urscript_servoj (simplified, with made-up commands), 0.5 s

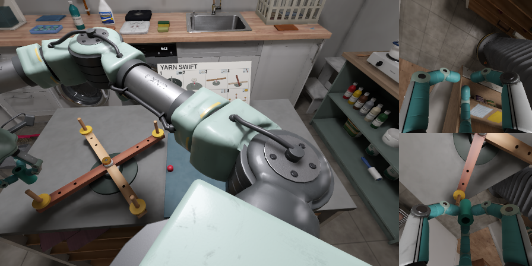R joints 97 16 -98 74 -114 103 53, 578 -71 206, 0 0 -100, -88 47 1, 22, tips 0 -19 132, 17 10 132, -17 9 132. L joints 120 65 -105 123 -111 114 -69, 382 320 295, 0 0 -100, 3 -100 0, 22, tips 0 19 133, 17 -10 133, -16 -9 133. Torso joints 450. Base. Head -61 47. Camera 66 -67 635, 33 -60 -73, -87 -49 0
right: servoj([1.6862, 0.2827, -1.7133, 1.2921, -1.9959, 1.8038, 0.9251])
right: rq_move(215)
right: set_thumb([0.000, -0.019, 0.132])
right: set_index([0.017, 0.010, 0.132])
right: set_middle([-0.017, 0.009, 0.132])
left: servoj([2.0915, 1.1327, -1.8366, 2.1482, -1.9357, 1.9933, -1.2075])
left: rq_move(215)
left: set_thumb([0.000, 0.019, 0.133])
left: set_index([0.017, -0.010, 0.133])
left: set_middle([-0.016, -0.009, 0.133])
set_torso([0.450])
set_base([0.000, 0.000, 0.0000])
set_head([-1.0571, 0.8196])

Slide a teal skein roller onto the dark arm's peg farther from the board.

right: servoj([1.6806, 0.1730, -1.7209, 1.1096, -1.9823, 1.8038, 0.8525])
right: rq_move(242)
right: set_thumb([0.000, -0.017, 0.131])
right: set_index([0.013, 0.006, 0.130])
right: set_middle([-0.013, 0.008, 0.130])
left: servoj([2.0916, 1.1315, -1.8353, 2.1496, -1.9345, 1.9931, -1.2047])
left: set_index([0.017, -0.009, 0.133])
left: set_middle([-0.016, -0.010, 0.133])
set_base([0.000, 0.000, -0.0002])
